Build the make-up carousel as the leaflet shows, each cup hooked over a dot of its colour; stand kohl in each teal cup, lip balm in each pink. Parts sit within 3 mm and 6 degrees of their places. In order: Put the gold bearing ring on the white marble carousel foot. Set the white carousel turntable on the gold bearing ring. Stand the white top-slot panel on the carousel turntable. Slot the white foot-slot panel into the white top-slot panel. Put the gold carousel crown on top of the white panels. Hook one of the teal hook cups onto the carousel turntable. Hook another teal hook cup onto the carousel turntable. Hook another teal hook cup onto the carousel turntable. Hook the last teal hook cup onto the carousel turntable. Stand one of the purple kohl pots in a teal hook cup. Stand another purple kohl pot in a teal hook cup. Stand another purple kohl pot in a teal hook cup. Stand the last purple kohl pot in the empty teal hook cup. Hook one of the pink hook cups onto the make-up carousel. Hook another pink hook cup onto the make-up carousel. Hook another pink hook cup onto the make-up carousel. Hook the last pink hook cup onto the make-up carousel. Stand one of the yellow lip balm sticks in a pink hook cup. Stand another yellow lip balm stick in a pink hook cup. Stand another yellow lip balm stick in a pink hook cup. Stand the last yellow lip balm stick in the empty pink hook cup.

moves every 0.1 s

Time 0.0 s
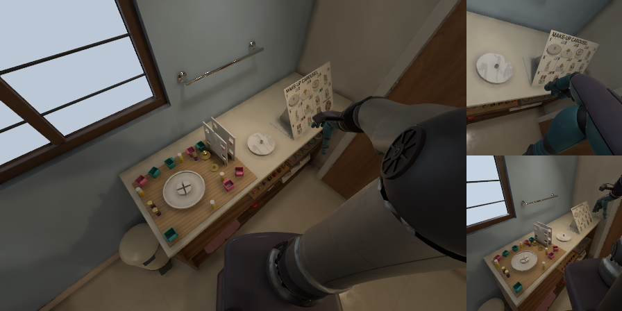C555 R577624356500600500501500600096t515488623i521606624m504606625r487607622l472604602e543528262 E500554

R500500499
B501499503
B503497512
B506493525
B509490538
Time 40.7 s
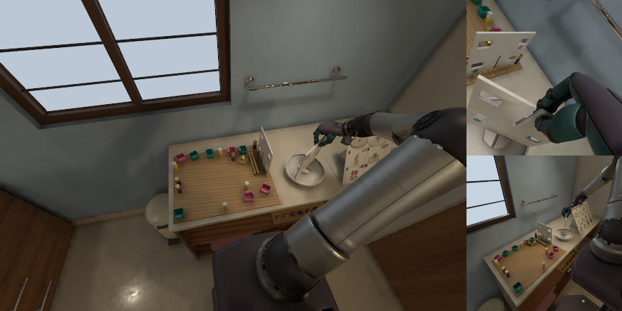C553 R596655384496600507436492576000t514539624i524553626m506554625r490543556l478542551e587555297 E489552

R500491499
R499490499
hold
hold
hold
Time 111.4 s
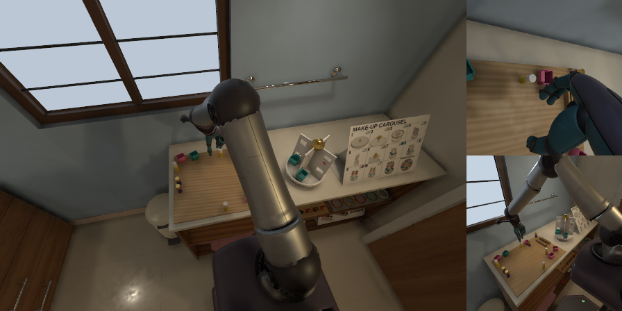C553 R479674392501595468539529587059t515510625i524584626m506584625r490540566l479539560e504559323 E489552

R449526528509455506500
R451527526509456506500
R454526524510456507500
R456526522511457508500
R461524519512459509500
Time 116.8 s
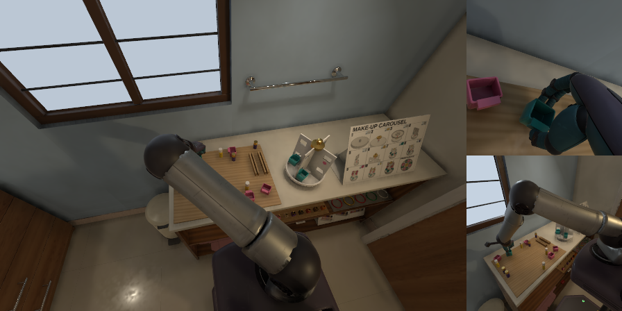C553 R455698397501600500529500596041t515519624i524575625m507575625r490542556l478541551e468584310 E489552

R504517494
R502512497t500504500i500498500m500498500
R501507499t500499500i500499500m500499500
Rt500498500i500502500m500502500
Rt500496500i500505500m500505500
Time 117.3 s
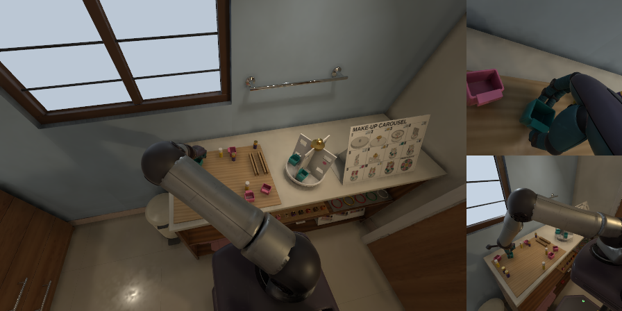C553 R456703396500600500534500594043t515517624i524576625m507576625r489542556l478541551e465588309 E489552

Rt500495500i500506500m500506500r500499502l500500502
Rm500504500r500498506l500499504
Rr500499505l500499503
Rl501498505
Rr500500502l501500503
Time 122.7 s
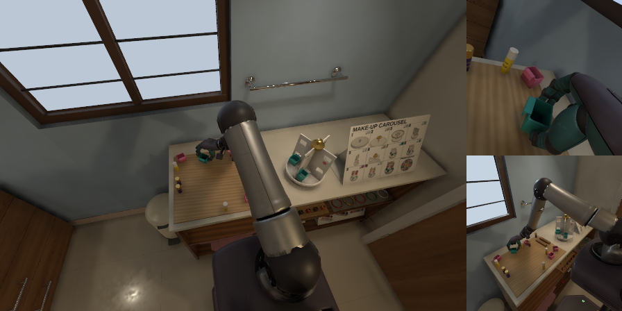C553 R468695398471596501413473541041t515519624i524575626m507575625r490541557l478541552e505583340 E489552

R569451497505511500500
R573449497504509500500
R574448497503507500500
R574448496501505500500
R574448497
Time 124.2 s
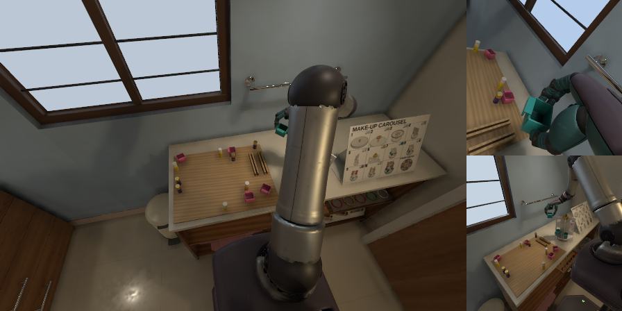C553 R559640393471595508422472556041t515519624i524575626m507575625r490542556l478541551e542554325 E489552

R586477485498506501500
R587482484498507501500
R588487483498508501500
R587495481498509501500
R587503480498509501500
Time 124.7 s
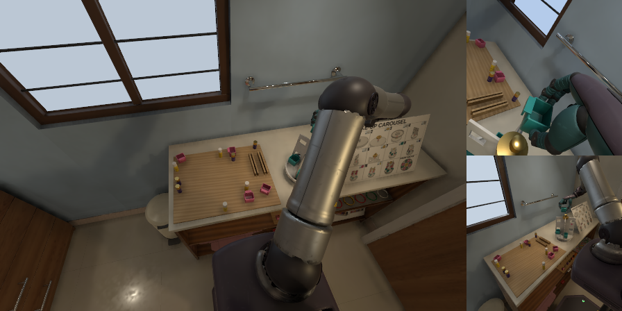C553 R594635387470595508429473565041t516519624i524575626m507575625r489543556l478542551e559560326 E489552

R581517479498509501500
R573535480498509501500
R556555481498508501500
R536571483498506500500
R516580487499504500500
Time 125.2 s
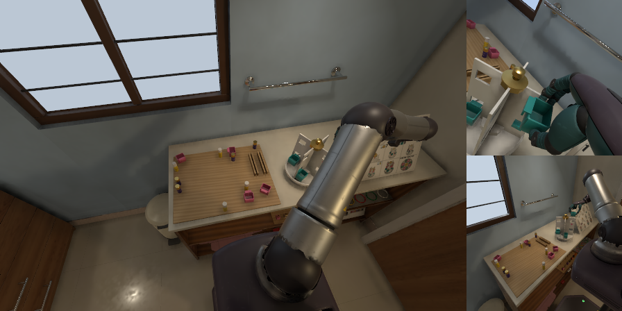C553 R618653380469595508437474573041t516519624i524575626m507575625r489543556l478542551e579575328 E489552

R500585490499503499500
R489581492
R484574494499501499500
R483560496499500499500
R485546497
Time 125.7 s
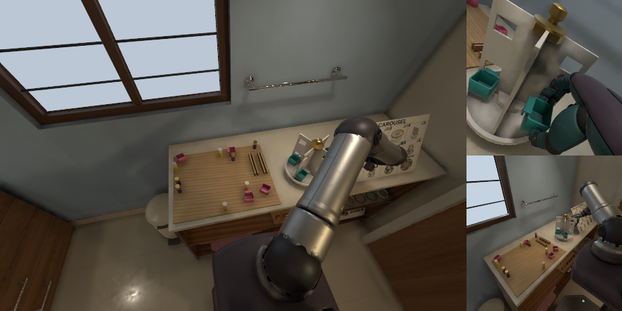C553 R615681378470595507438475575041t516519624i524575626m507575625r489543556l478542551e582590332 E489552

R488531498
hold
R497506499500500499500t500511498
R499501499
hold
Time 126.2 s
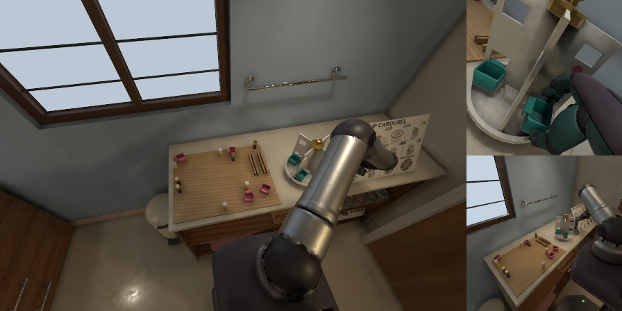C553 R613689378471595507438476574041t515519624i524575626m507575625r489543556l478542551e582593334 E489552

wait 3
R498499498
hold
hold
R498498499
hold
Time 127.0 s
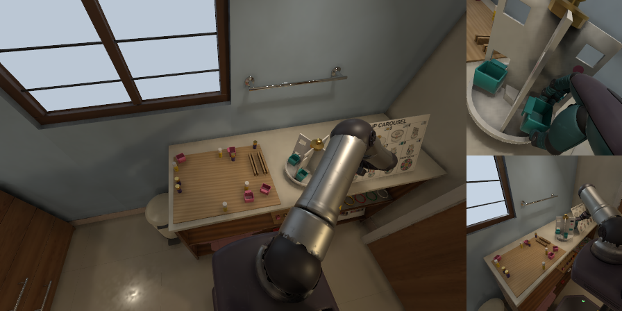C553 R612689377471595507438476574041t515519624i524575626m507575625r489543556l478542551e582593334 E489552

hold
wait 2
R498498498
R497496496
R496495495500501500500
R495495495500500499500
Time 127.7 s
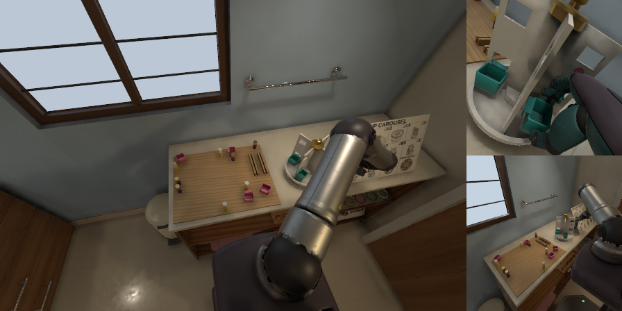C553 R612689377471595507438476574041t515519624i524575626m507575625r489543556l478542551e581592334 E489552

R494497495
R493498495499498499500
R493499494498498499500
R494499495497498498500
R495499496496499497500
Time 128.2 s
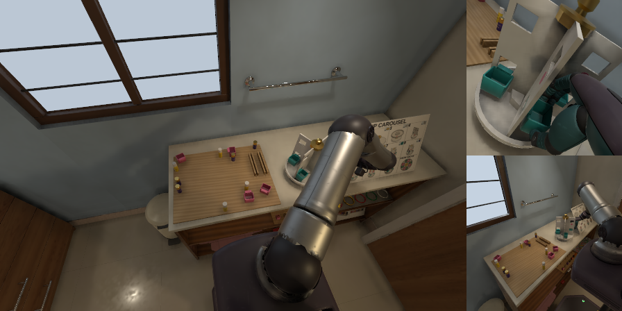C553 R609688375472596505436478574041t515519624i524575626m507575625r489543556l478542551e579590335 E489552

R496500497496500496500
R496501497496502496500
R497502497497503497500
R498503497498503498500
R499504497500504500500
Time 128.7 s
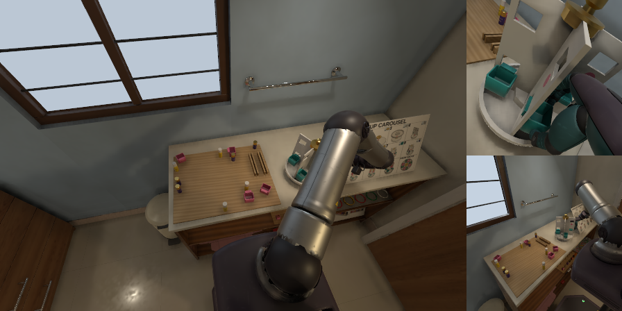C553 R609688374476597501437484576041t515519624i524575626m507575625r489543556l478542551e576588336 E489552

R499504497502504502500
R500505497504503504500
R500506498504501505500
R500507499504500504500
R500506499503500504500
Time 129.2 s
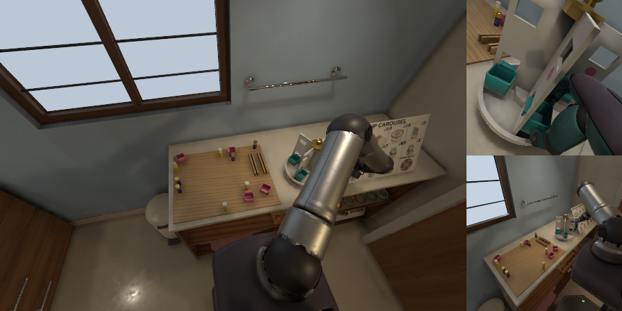C553 R609691374473596504441480578041t515519624i524575626m507575625r489543556l478542551e579590335 E489552

R499504499
hold
hold
hold
Rt501508499i499495499m500496499
R500498499t500503500i500498500m500499500
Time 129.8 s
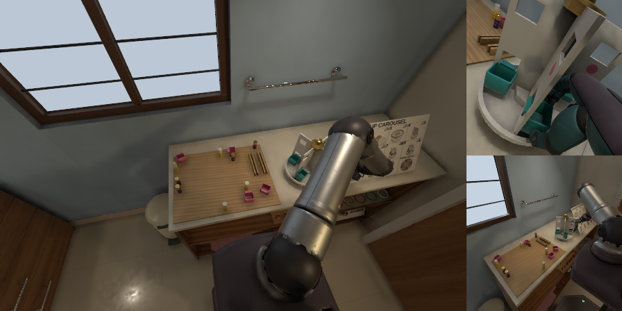C553 R608692374470595506441476577041t515519624i524575626m507575625r489543556l478542551e580592335 E489552

Rt500499500i500501500m500501500
Rt500497500i500504500m500503500
Rt500495500i500506500m500505500
Rt500494500i500506500m500506500r500498504l501498503
Rt500496500i500503500m500504500r500499504l500499503
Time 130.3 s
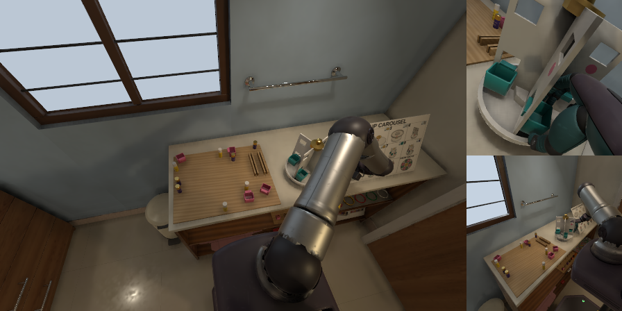C553 R609692374470595506441476577052t515514624i524581626m507580625r489542556l478541552e580592335 E489552

R499499499r500498507l501498505
R500495500
R502489502r500500504l500500502
R506478503503503498500r500500502l500500502
R511466502507506496500r500500502l501499502
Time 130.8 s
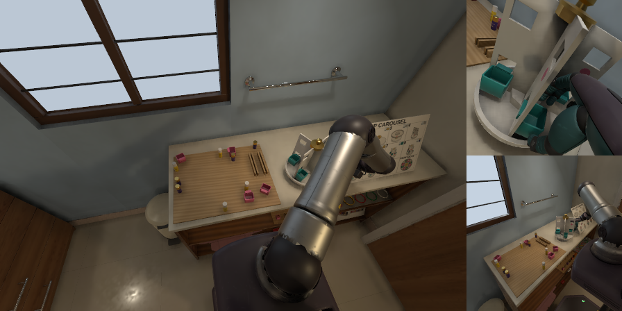C553 R610688375471595508442476578055t515512624i524582626m507582625r490541564l478540557e580590334 E489552

R514451502513512492500t500507500i500489500m500489500r500499502l501499503
R516437502518519489500t500503500i500499500m500499500
R513427505521525487500t501508499i500497499m500497499r500500499l500501500
R506422508522529487500t500504500i500496500m500495500r500500501l500501500
R495422515520532489500t500504500i500495500m500495500
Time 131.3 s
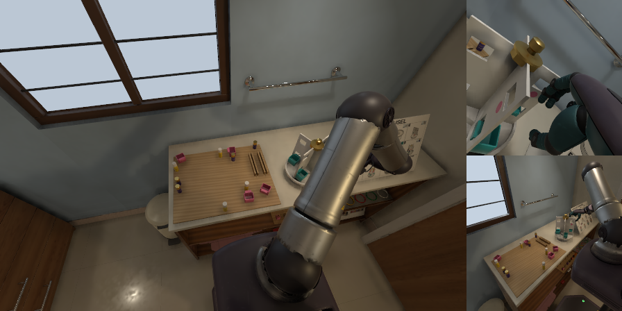C553 R616665378489593534459465584042t515519624i524576625m507576625r490540565l478539559e572568327 E489552

R481425522518533493500t500503500i500495500m500496500r500500501l500500501
R466434529514531500500i500499500
R451446534511527507500t500507499i500497499m499497499r500501498l501500499
R440461537508522512500t500500501i500499500m500499500r500500499l501500500
R432476539506519515500t500504500i500497500m500497500r500500499l501500499
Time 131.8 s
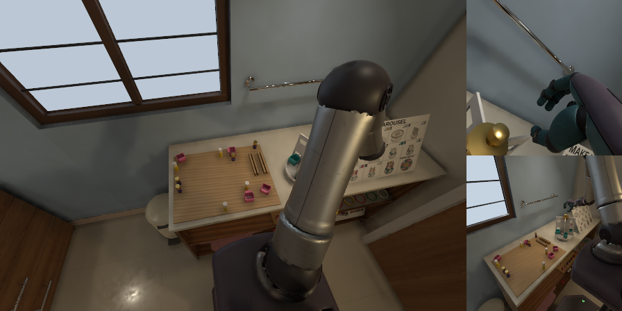C553 R601639392507585553497447585032t515524624i524571625m506571625r490540565l479539559e551546314 E489552

R428493538504516516500t500499500i500500501m500500501r500500501l500499500
R427509536501513517500t500499500i500501500
R429525531498511517500l500500501
R433538527495508517500
R438549523492506516500
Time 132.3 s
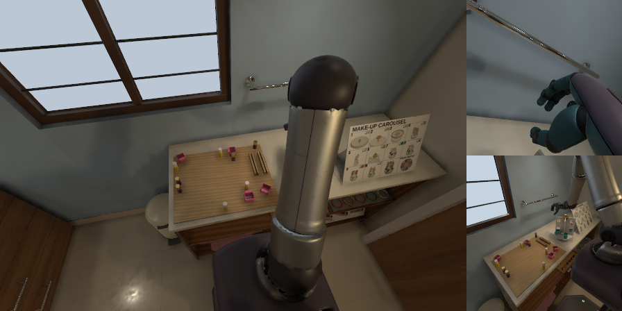C553 R575644405498585552522450584033t515523624i524571625m506571625r490540566l479539560e538545314 E489552

R442556520491504516500
R446560518490504516500
R448563518490504517500
R451563520490504517500
R452562523490505518500
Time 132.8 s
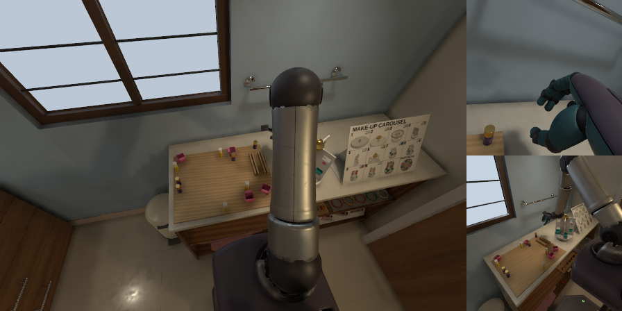C553 R550670414478589540538470588033t515523624i524572625m506571625r490540566l479539560e533556328 E489552

R456557526490505518500
R461550528491506517500
R469540526493505514500
R477529523495505511500
R485518516497503508500
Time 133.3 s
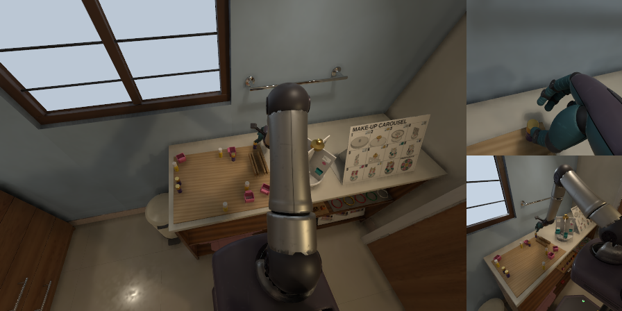C553 R536688424462587532548489587033t515523624i524572625m506571625r490540566l479539560e535571339 E489552

R493509509
hold
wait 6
R501500499
hold
hold
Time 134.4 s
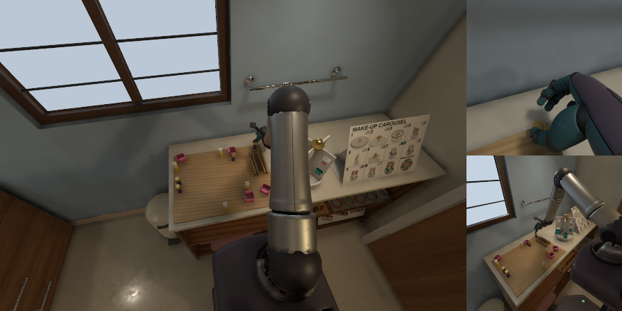C553 R535690426460586532549491587033t515523624i524572625m506571625r490540566l479539560e536574341 E489552

R501508499t500502500i500499500m500499500
R501517498t501507499i500497500m500496499r500500498l500500498e496514508
R501525498t500502500i500499500m500499500r501500500l501500500e495521511
R500525498t500505499i500498500m500497499r500500498l500500499e495521510
R501518498t499508500i500490500m500490500r500500501l500500501e497515507
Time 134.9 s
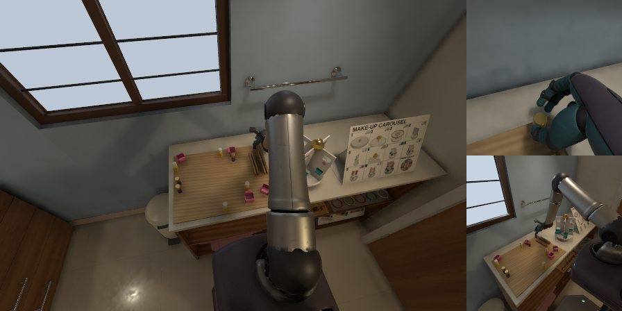C553 R535697425460586531549491587027t515527624i524570625m506569625r490540565l479539559e535579343 E489552

Rt500509500i500488500m500489500
R501502499t500500501i500499500m500499500r500500501
R500501499499500500500t501504498i499501499m500501499r500500498l501500498
Rt501507498r500500497
Rt500508498i499496499m500496499r500500497l501500497
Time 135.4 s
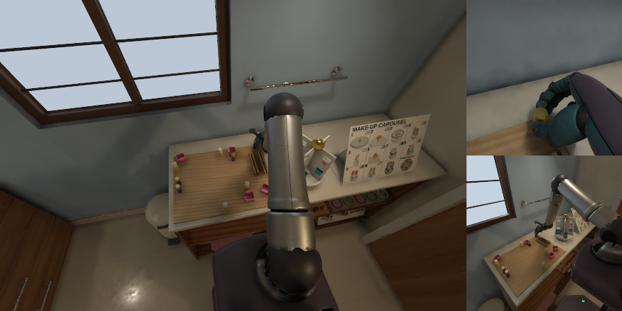C553 R535699425460586531549492587017t516532624i524565625m506564625r490540564l479539558e535581344 E489552

Rt500506499r500500497l500500497
Rr500500497
Rr500500497l500500498
Rr500500497l501501498
R502495498502499499500
R504486495504498496500
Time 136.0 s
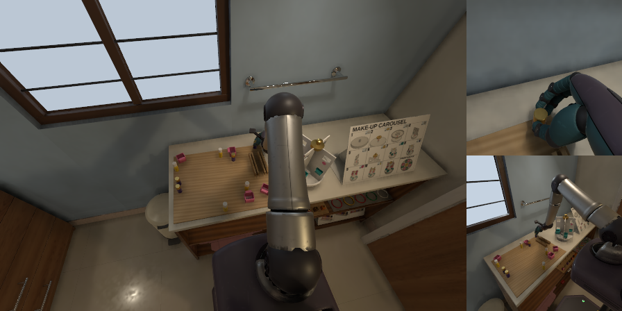C553 R535699425460586531549491587016t515532624i523564625m506562625r490540559l479540554e535580344 E489552

R510473491506496493500t500507498r500501499l500501499
R517459487508494490500
R527447483509492490500
R535437480510489490500r499501499l500500499e518456472
R543431479509488491500
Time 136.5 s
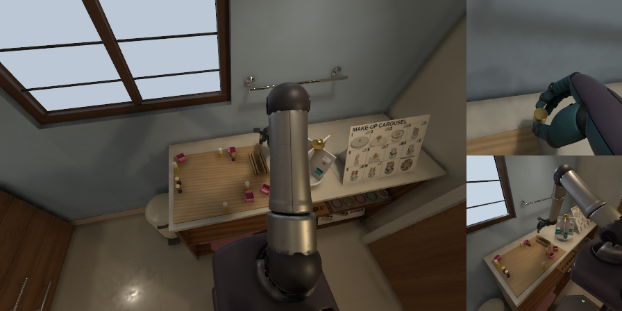C553 R541686421467587536541479588016t515532624i523564625m506562625r490541558l479541553e536569338 E489552

R546428479508487492500
R549428479507487493500
R551429478506487494500
R554432476504487495500
R557436473503486496500e527473459
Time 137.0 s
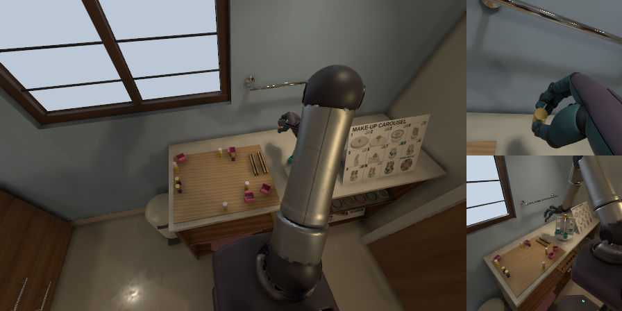C553 R560658414470586540523465591016t515532624i523564625m506562625r490542558l478541552e549551321 E489552

R561442470501485497500
R565450465499484497500
R569461460497484497500
R572473455494483498500
R573487452491483498500
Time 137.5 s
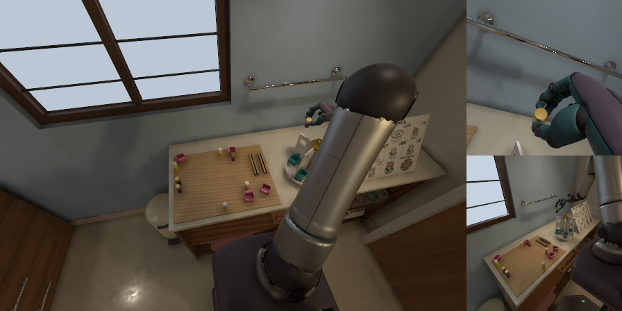C553 R587636399466588533499465594016t515532624i523564625m506562625r490542558l478541552e559546310 E489552

R572501450489482498500
R565519450488481499500
R556537452487478501500
R539556459486476504500
R521570469486476507500
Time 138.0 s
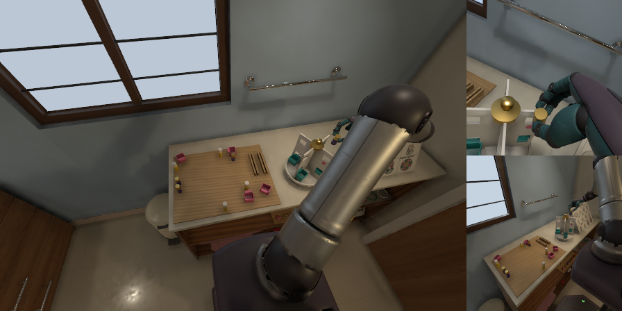C553 R610642381462592511476478595016t515532624i523564625m506562625r490542558l478541552e576559315 E489552

R504575480488478508500
R492572489490481508500
R487560494492485507500e521552518
R486546497494490506500
R490531498496494504500t499506499i500498500
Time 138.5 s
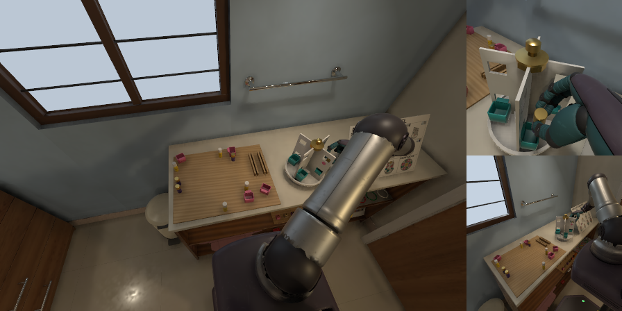C553 R610671373453587484451489586016t515532624i523564625m506562625r490542558l478541552e588582324 E489552

R493516499
hold
hold
hold
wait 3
R499499499t501507498
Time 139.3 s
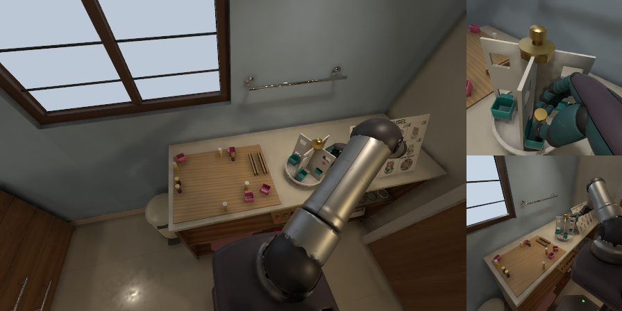C553 R609675374451585481449490585016t514532624i524564626m506563625r490542558l478541552e588585325 E489552

hold
hold
R498504499499499499500
R496509499498499498500
R496514499
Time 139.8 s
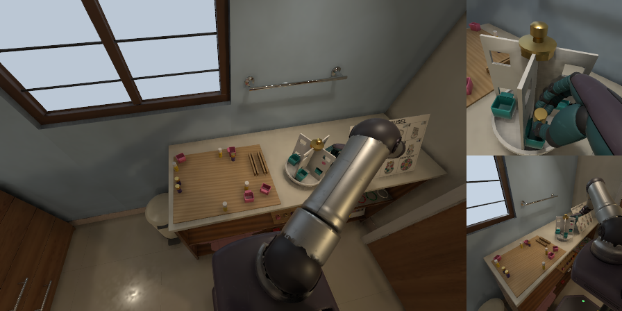C553 R608677374452586480448491585016t515532624i524564626m506563625r490542558l478541552e588586326 E489552

R497516499
R499517499499500500500
R499517499
R499516499
R499514499
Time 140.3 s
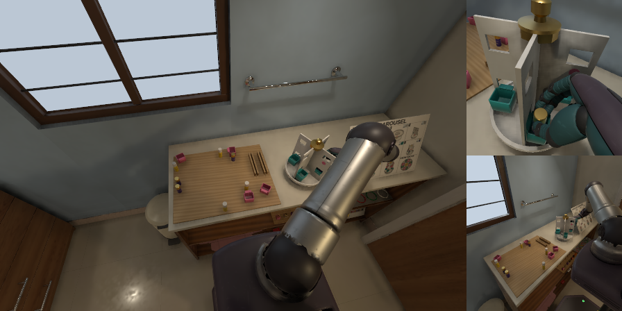C553 R608684373452585479448493585016t515532624i524564626m506563625r490542558l478541552e589590328 E489552

R499509499
hold
hold
hold
R499500499t501505499m500497499
R499500499500499500500t500502500i500499500m500499500
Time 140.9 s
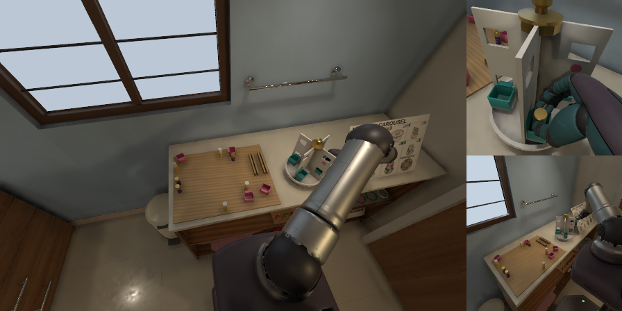C553 R608686374452585479448492585016t515532624i524564626m506563625r490542558l478541552e589592328 E489552

R499500499500498500500t500499500i500501500m500501500
Rt500497500i500504500m500503500
Rt500495500i500506500m500505500
Rt500493500m500507500r500500502l500499503
Rm500505500
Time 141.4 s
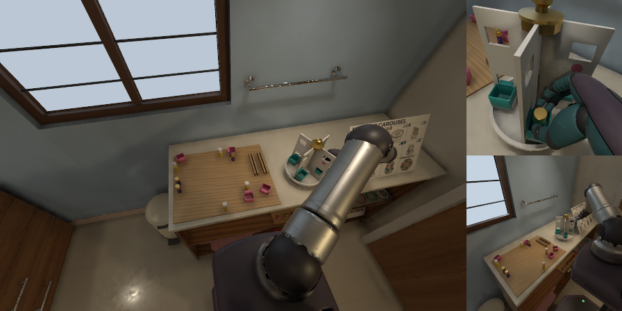C553 R608686373453585478447493584027t515527625i524570626m506568625r490542558l478541553e589593328 E489552

Rm500502500r500499506
R500498499l501498503
R500492499r500499505l501498503
R501484500501501499500r500500502
R506472499503504497500r500500502l500500502
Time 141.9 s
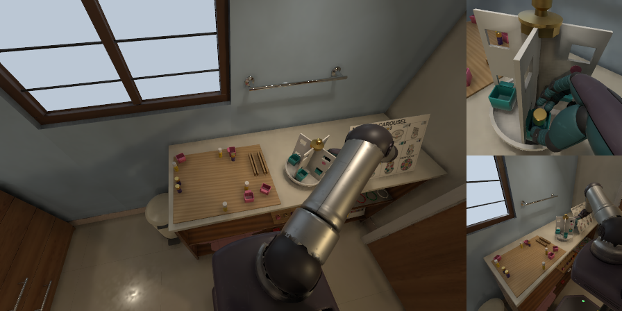C553 R608684373453585478447492584031t515524624i524570626m506570625r490540565l479538558e589592328 E489552

R512460498506508495500t500499500i500501500m500501500
R517446497509514492500
R519433496511519490500l501501501e483434472
R512423497511524488500m500501500
R502419498511527488500
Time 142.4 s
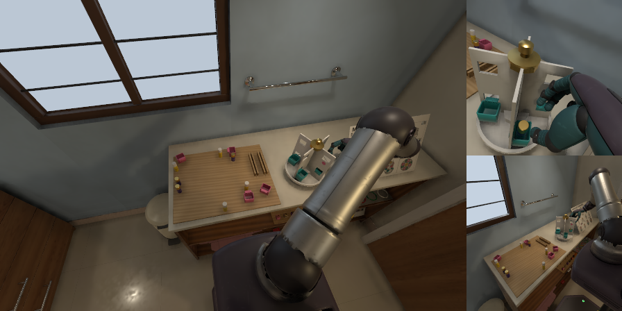C553 R614663374460592496463487592033t515523624i524571626m506571625r490540566l479539559e583571320 E489552

R480424500510528491500
R459434503509527495500
R439452505507522501500
R427469506505518505500
R420486507503514508500
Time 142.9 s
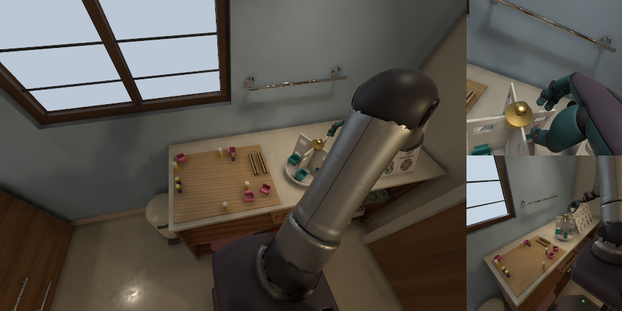C553 R603640377469593518493478597033t515523624i524571626m506571625r490540566l479539559e561544306 E489552

R417497509503512509500
R417508512502512509500
R419515514502512509500
R421524516501513509500
R424530517501513509500
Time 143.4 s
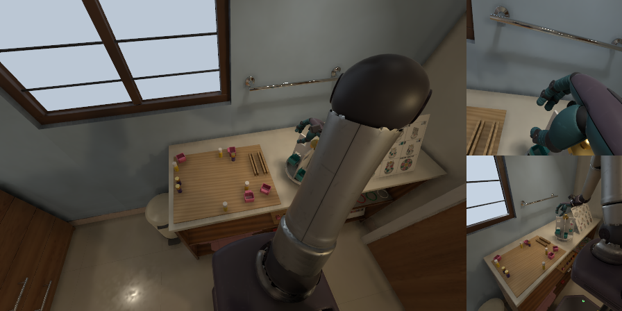C553 R570641382462588528513475596033t515523624i524571626m506571625r490540566l479539559e548537300 E489552

R427537518500513509500
R430543519500514508500
R434548521499514508500
R437552522499514507500
R439554522499514507500
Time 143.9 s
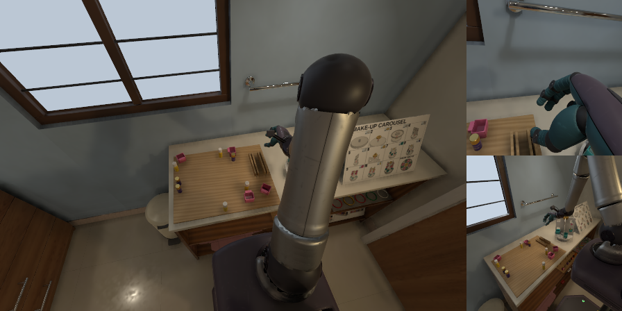C553 R541656391458583535533478592033t515523624i524571626m506571625r490540566l479539560e539544313 E489552

R439554522499515506500
R440553521497515504500
R440552520496515503500
R445548518495513501500
R451542515494512500500
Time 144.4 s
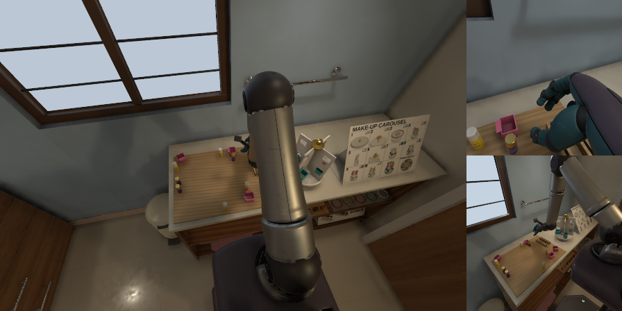C553 R515680400460582540553485583033t515523624i524571626m506571625r490540566l479539560e518560329 E489552

R461533511493509499500
R471524508493507498500
R482514504
R491506502497502499500
hold
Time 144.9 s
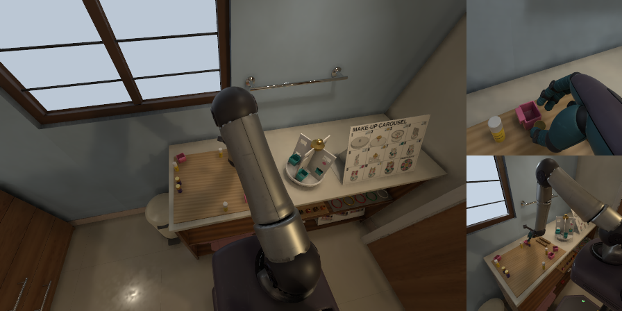C553 R504690404465586537560490579033t515523624i524571626m506571625r490540566l479539560e504568330 E489552

hold
hold
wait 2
R502499499
R503500500
hold
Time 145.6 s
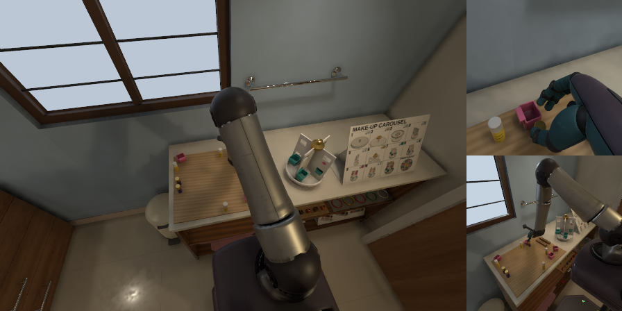C553 R504690404465586537561491579033t515523624i524571626m506571625r490540566l479539560e503568330 E489552

hold
R501499499
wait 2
R501508498t501503499i500497499m500499499
R502517497t501507499i499495499m500497499r500500498l500500498
R502524497500499500500t500502500i500497500m500499500r500499500l499500500
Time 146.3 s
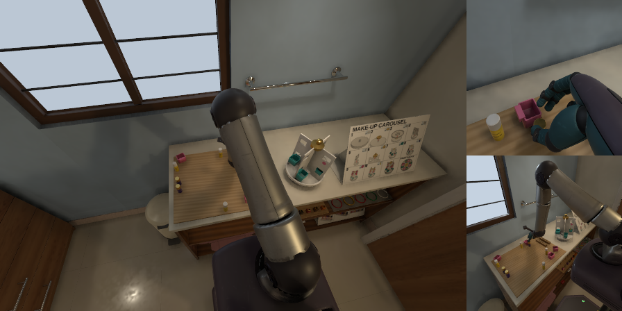C553 R504693403465586537561491579027t515527624i524568625m506570625r490540565l479539559e503569331 E489552

R502525497t500504500i500497500m500498500r500500498l500500499
R502518498t500507500i500491500m500491500r500500501l500500501
R501510499500500501500t500509500i500495500m500489500
R501503499t500503500i500495500m500491500
Rt500499500m500501500
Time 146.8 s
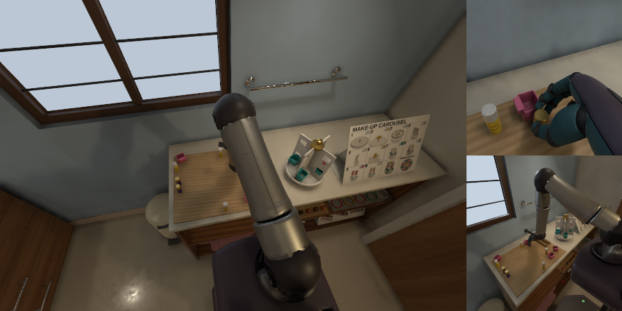C553 R504699403464586537560491579017t516531625i524563626m507562626r490540566l478539559e504575335 E489552

Rt500504498i499496499m500500499r500500499l501500499
Rt500507498r500500497l501500497
Rt500508498i499496499m500497499
Rr500500497
Rr500500497l501501498
Rl501501498
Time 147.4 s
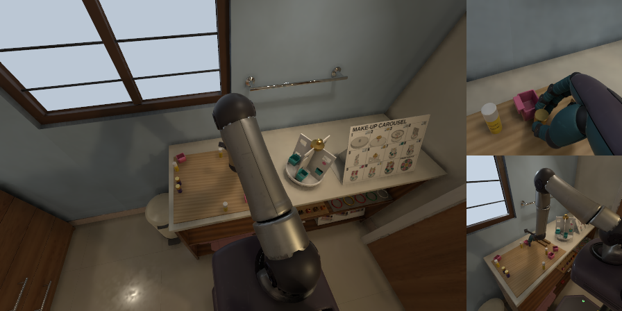C553 R504699403464586536560491579016t515531624i524562626m507563625r490540562l479540556e504575335 E489552

R503496497r500500497l500501498
R506491492
R513484483500501499500r500501498l500501498
R522477473499502499500e505474485
R532473462498505499500e508468480
